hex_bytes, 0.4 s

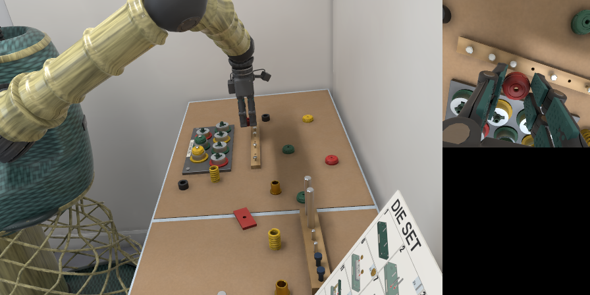R 10 588 1216, 1 100 0, -3 0 -100, 35. Base. Camera 676, -6 49 87, 99 13 0

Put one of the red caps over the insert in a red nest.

36B69C7CB8067F982FBD5800800800
